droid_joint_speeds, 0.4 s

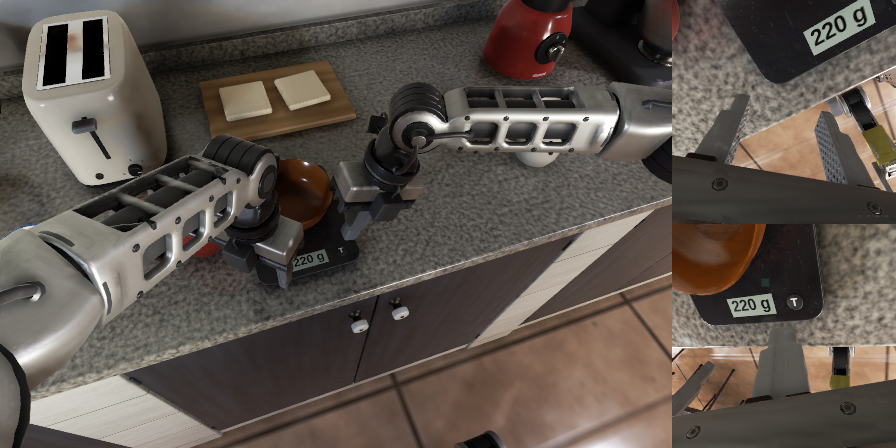R joints 98 4 -99 72 -72 68 -115, 476 101 90, 0 32 -95, 0 -95 -32, 0. L joints -52 141 40 100 117 -64 -1, 455 238 81, 0 0 -100, -67 -74 0, 56. Torso joints 416. Camera 180 239 593, 52 -20 -83, -32 -95 3

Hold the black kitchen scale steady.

[-0.07, -0.02, -0.02, -0.01, -0.04, -0.09, 0.00, 1.00, -0.08, 0.02, -0.01, 0.00, -0.05, 0.07, -0.06, 0.49, 0.000]
